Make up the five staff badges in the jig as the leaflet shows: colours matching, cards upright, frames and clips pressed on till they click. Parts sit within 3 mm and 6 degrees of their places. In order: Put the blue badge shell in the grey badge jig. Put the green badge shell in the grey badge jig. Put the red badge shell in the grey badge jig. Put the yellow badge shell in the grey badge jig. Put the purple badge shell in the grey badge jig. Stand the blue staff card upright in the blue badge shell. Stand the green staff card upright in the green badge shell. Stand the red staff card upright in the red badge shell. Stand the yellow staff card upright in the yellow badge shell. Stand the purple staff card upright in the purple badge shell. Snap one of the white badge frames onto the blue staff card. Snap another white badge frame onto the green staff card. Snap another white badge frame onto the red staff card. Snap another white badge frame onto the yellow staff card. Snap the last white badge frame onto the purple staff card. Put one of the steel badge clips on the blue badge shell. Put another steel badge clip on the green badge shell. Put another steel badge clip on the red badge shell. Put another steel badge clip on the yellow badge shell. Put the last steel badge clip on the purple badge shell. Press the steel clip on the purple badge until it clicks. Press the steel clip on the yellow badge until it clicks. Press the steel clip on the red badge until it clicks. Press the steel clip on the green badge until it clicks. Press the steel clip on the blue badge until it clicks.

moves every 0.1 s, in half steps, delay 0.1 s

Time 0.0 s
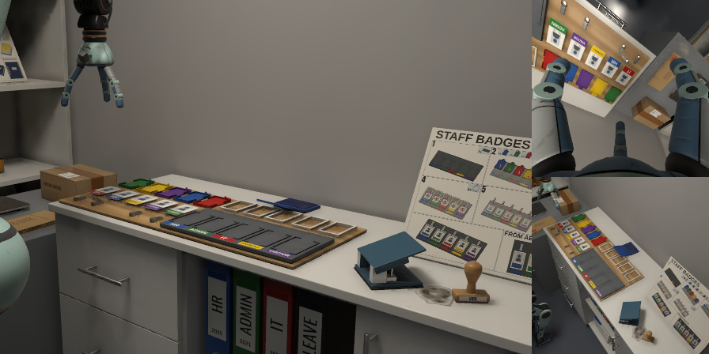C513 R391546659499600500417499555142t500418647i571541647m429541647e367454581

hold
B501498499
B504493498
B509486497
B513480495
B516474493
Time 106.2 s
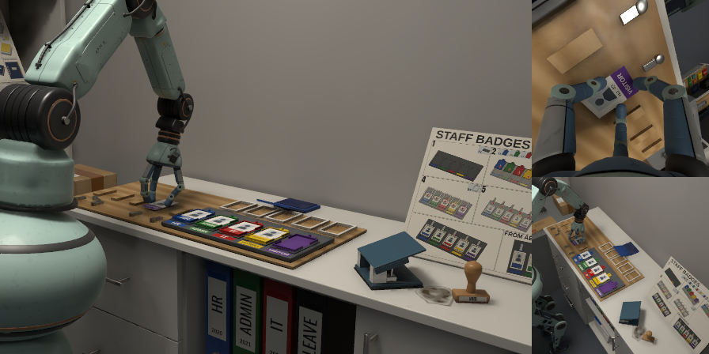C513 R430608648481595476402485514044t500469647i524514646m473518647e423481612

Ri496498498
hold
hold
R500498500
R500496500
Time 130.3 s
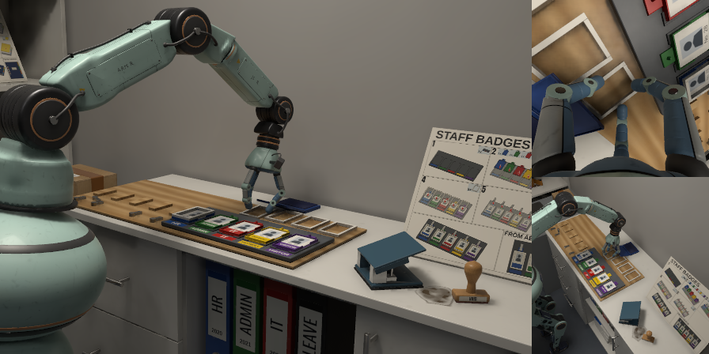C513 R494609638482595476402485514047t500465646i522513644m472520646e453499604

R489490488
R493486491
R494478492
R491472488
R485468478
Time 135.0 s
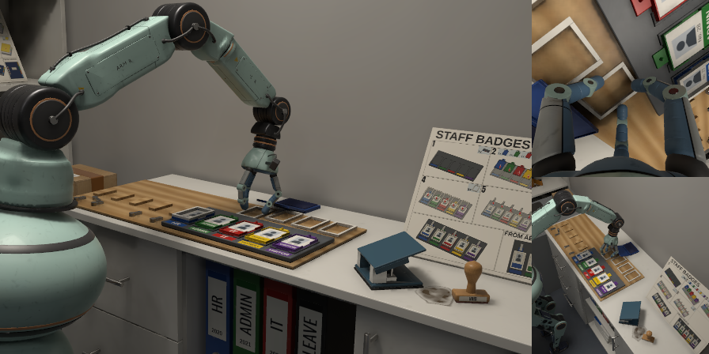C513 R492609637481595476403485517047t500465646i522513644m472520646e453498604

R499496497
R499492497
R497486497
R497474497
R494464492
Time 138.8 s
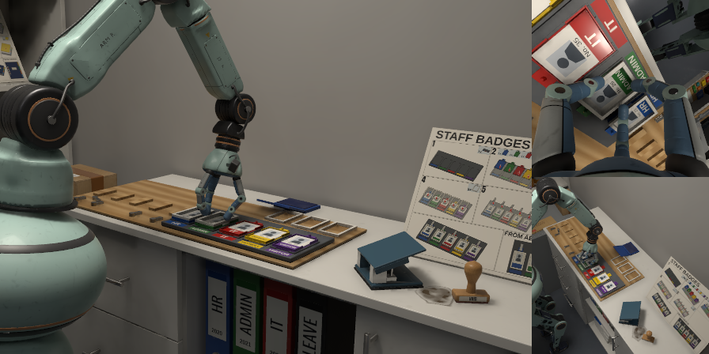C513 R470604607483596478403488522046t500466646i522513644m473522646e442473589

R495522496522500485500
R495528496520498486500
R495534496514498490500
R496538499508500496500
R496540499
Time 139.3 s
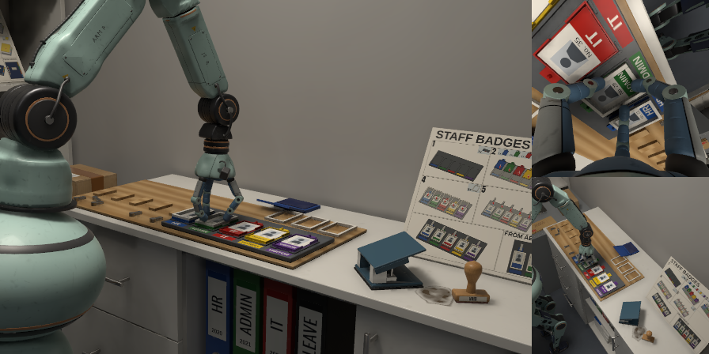C513 R470606606497600494402498522046t500467644i522513644m474524644e438468585

R496540501
hold
hold
R497522501494498511500
R497508501491498514500
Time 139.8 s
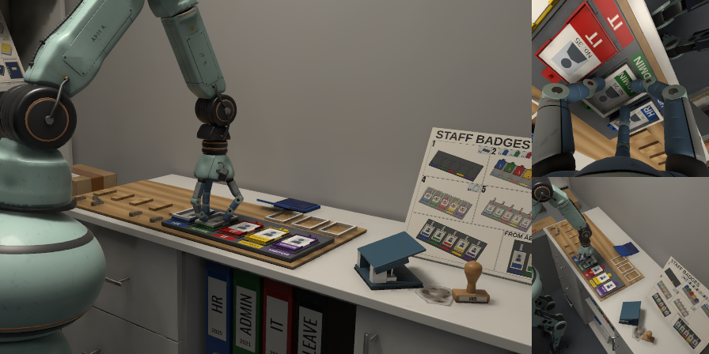C513 R470606606496600493402498522046t500467644i522513643m474524644e438468585

R499500504489498513500
R501494504490498511500
R501494503493498508500
hold
hold
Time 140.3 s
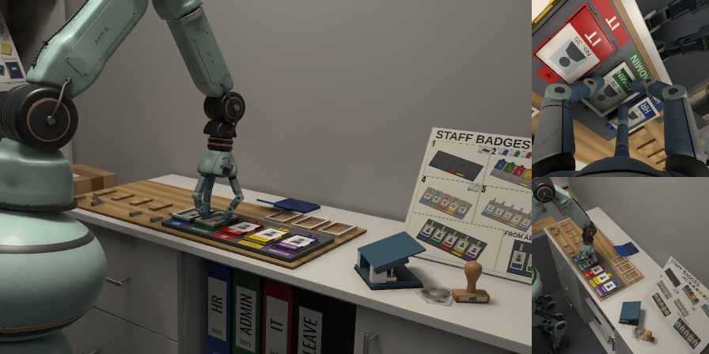C513 R470604606489598486403492521046t500466646i522513644m473521646e439470587

hold
hold
R500504500
hold
R500504500
hold
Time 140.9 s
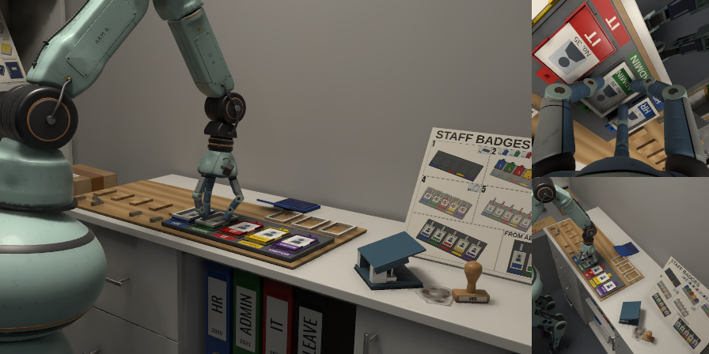C513 R470605606489598486403492521046t500466646i522513644m473521646e439470587

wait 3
Rt500504499i502501501m505494498
R500502500t500499500i506504502m500496500
Rt500495501i511506503m494500501
Rt500493501i512507502m492501501
Rt500493501m491501501
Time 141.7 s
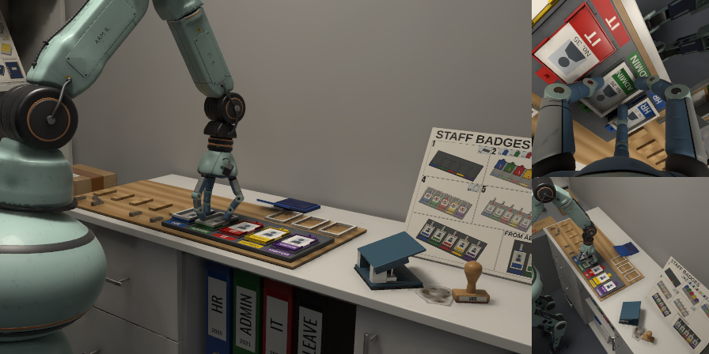C513 R470605606489598486403492521057t500463646i531518646m469521646e439470587

Rt500494500m494500500
Rt500496500i502501500m498499500
Rt500499500
Rt500501500
Rt500502500
R500498500
R499496497
R499494497
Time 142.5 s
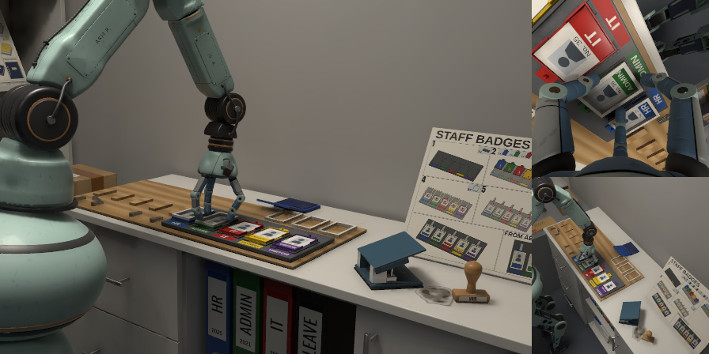C513 R470605606489598486403492521066t500459646i535521646m464521647e439470587

R499490497
R500480500
R500470500
R514470503
R540478508499498502500
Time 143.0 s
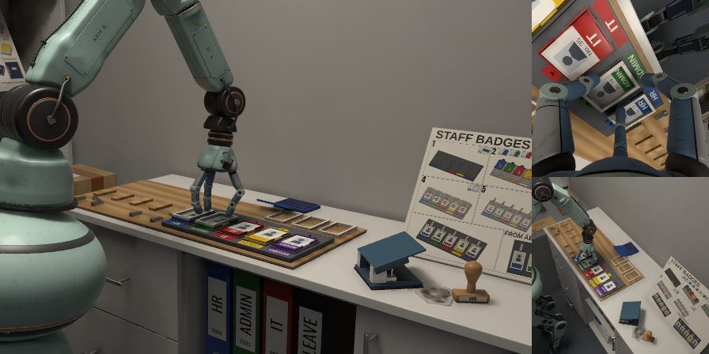C513 R470599606489598486403492521066t500459646i535521646m464521647e437467584

R567488513496496505500
R590496517494496506500
R600500518494496504500
R603502519495496502500
R603502519495496502500
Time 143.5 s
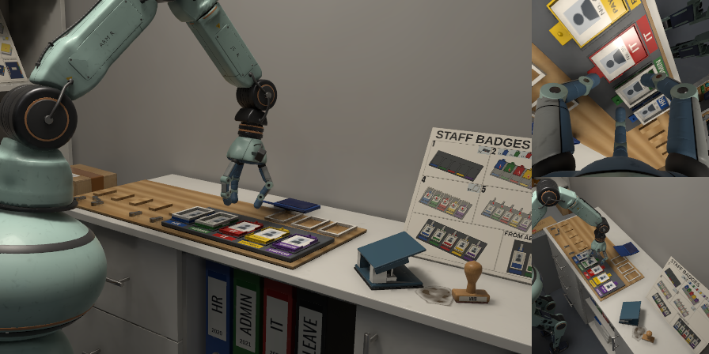C513 R495597611485597482402488518066t500459646i535521646m464521647e449478587

R603502519494494504500
R600502518496494505500
R595506519497496503500
R583514516496498501500
R567528513496496501500
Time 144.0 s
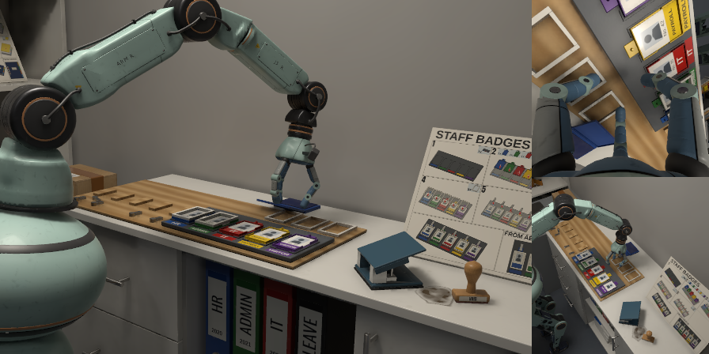C513 R521599615481595476402484514066t500459646i535521646m464521647e465500591

R544530509
R518522504
R504512501
hold
R499502502
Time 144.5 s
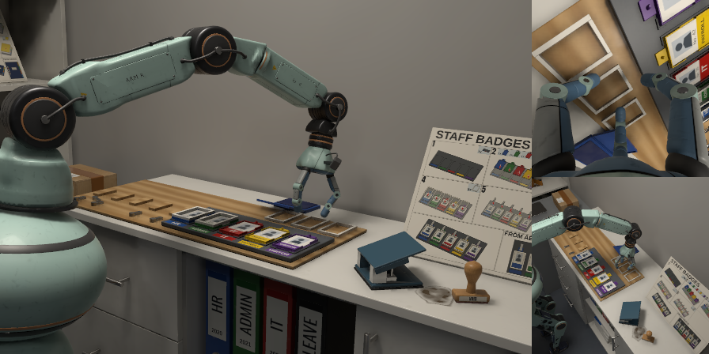C513 R527604616482595475402484513066t500459646i535521646m464521647e469510592

hold
hold
hold
R501510503
R502520505499502502500
R501522504
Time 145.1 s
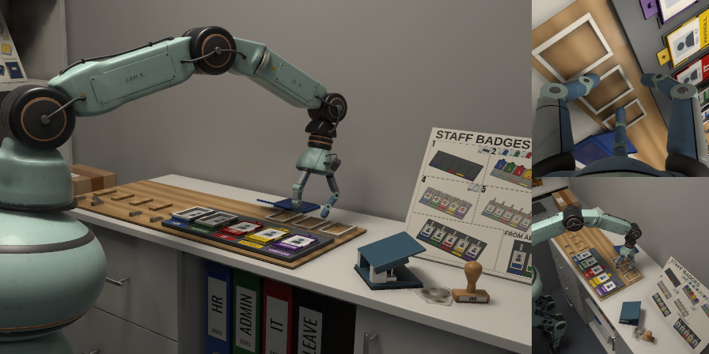C513 R527605617482595475402484513066t500459646i535521646m464521647e469512593

R501516503
R499510502
R500506500
R500502500
hold
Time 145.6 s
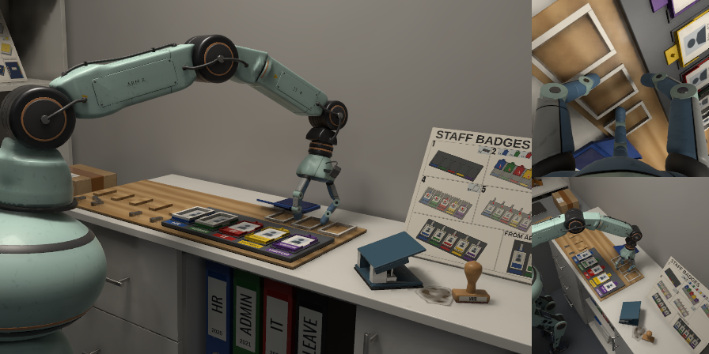C513 R527609617481595475402484514066t500459646i535521646m464521647e470514593

hold
R500500500t500511500i491494500m510494500
Rt500503499i496498499m504497499
Rt500503500i497498500m503498500
Ri496498500
Rt500499501i497498501
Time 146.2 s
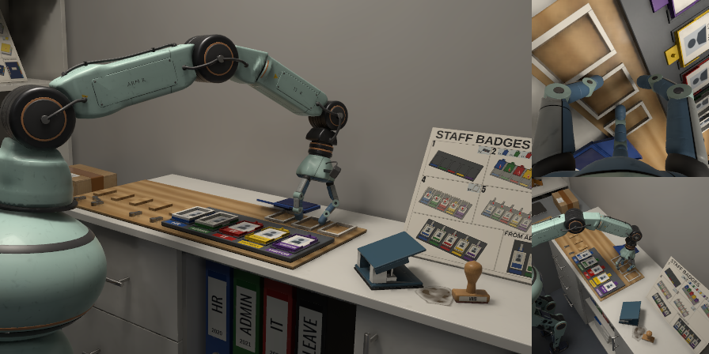C513 R527609617481595475402484514055t500464646i531518646m469518646e470514593

Ri496498500
Rt500502500m503498500
Rt500506499i494497498m508496498
Rt500509498i491495497m511493497
hold
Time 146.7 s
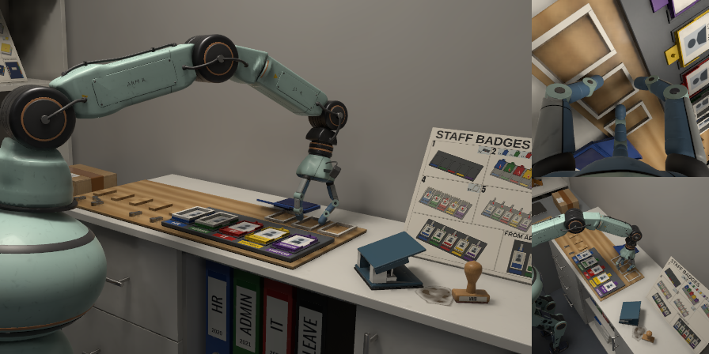C513 R527609617481595475402484514049t500465647i524514646m471519647e470514593

hold
hold
R500500500
R498496499
R497490497
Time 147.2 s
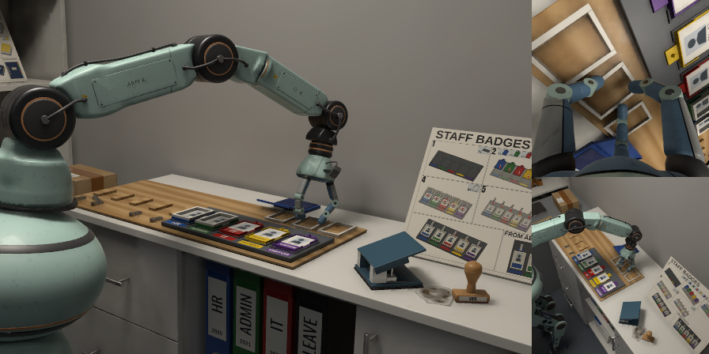C513 R526608617481595475402484514044t500465647i518511644m473520647e469514593

R496484494
R491476488
R487466483
R469460479
R452460475500502500500
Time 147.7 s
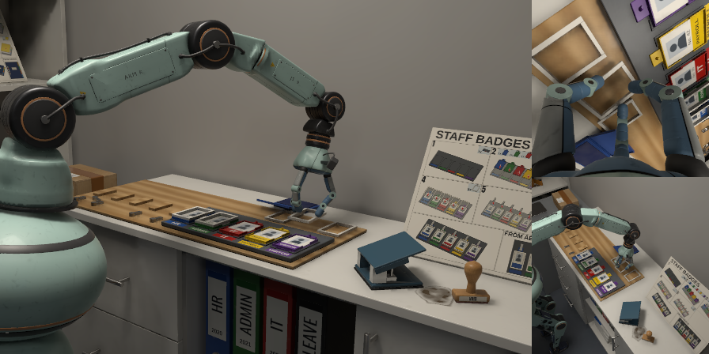C513 R523601614481595475402484514044t500465647i518511644m473520647e466503591

R432472465
R417492458498504499500
R411498458
R413498459499504502500
R415500460499504502500
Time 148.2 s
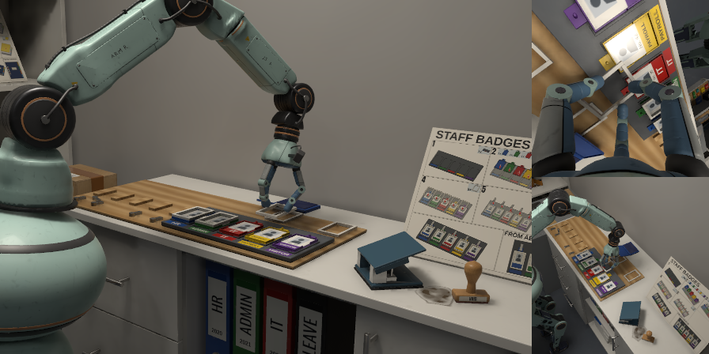C513 R500597603481595476403485517044t500465647i518511644m473520647e454482586

R420502461
R437506469497502501500
R451512476
R475516487
R493514495
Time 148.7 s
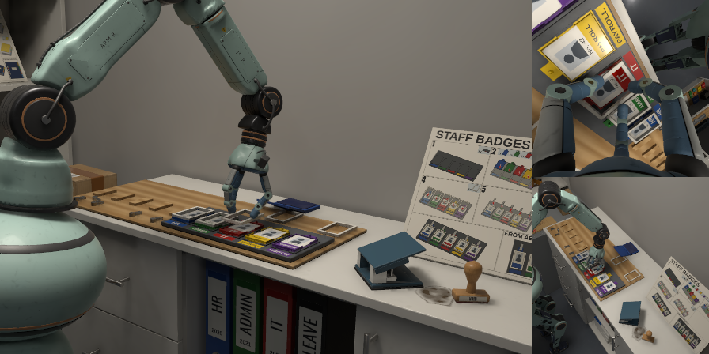C513 R485600595481595475403485519044t500465647i518511644m473520647e448474584

R500508500
R500504500
R500502500
hold
hold
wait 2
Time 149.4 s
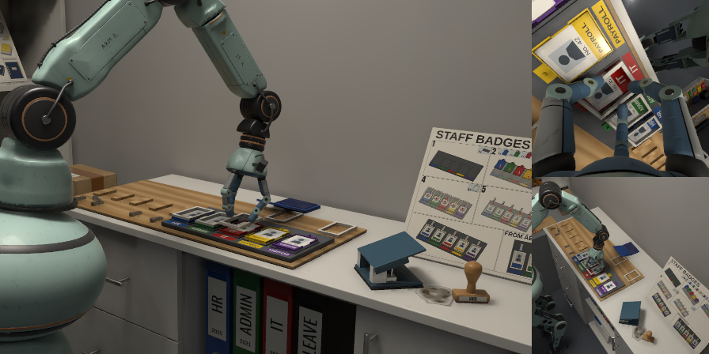C513 R485601595480595475403485519044t500465647i518511644m473520647e448475584

R500506500499506504500
R500512500497510508500
R502512501
R502508501
R504504501500502500500
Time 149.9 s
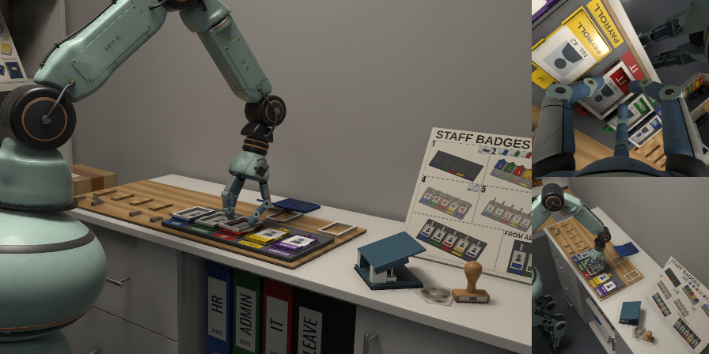C513 R485603595476594475405482524044t500465647i518511644m473520647e451478585

R506502502
R504502501501500498500
R500502500500500494500
R498502499500500494500
R497502501499500496500
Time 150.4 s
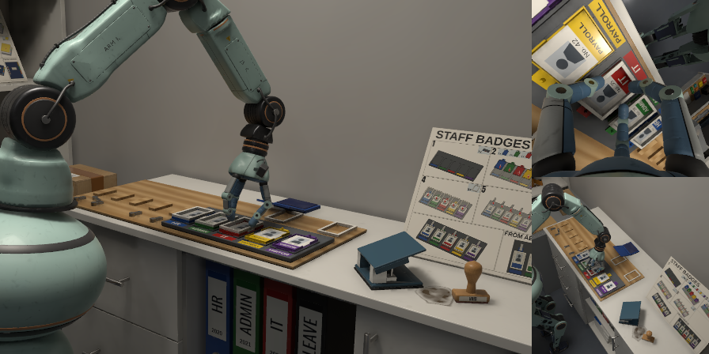C513 R485604596478594475404485524043t500466647i518511644m474521647e450477585

hold
hold
hold
R499504497506500496500
R497510497512500491500
